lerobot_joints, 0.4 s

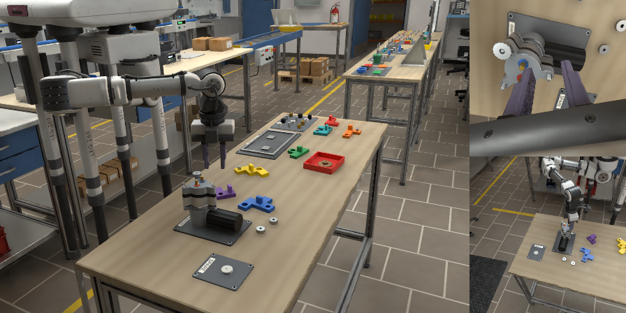R joints 74 101 -82 128 104 -90 108, 605 -55 184, -1 0 -100, 80 60 -1, 33. Torso joints 672. Base. Camera 1315 -788 628, -60 70 -39, 76 64 -4
{"j1.pos": 73.8, "j2.pos": 101.0, "j3.pos": -82.4, "j4.pos": 128.1, "j5.pos": 103.6, "j6.pos": -89.6, "j7.pos": 108.0, "grip.pos": 30, "t1.pos": 671.7, "forward.pos": 0.0, "left.pos": 0.0, "turn_left.pos": 0.0}

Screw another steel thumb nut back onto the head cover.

{"j1.pos": 62.9, "j2.pos": 95.5, "j3.pos": -87.0, "j4.pos": 115.2, "j5.pos": 96.2, "j6.pos": -91.0, "j7.pos": 62.5, "grip.pos": 30, "t1.pos": 672.8, "forward.pos": 0.0, "left.pos": -0.1, "turn_left.pos": 0.0}
